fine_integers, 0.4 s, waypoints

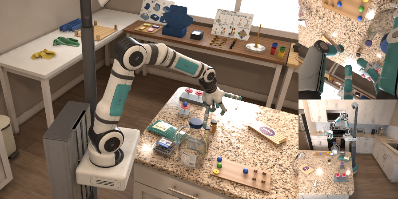R 524 370 353, 36 26 -89, -62 78 -3, 41, tips 0 -28 146, 113 -37 129, 17 23 146, -16 23 146, -113 -37 129. Base. Camera 368 -978 1204, -12 84 -52, 99 16 4
52374,36985,35282,-8972,25346,1785,4066,0,-2811,14638,11304,-3698,12890,1662,2324,14637,-1635,2311,14641,-11278,-3665,12908,0,0,0

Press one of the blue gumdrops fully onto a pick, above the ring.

52269,36945,35342,-8965,25322,1777,4037,0,-2753,14637,11294,-3703,12899,1677,2328,14633,-1649,2314,14637,-11304,-3682,12957,2694,-960,7
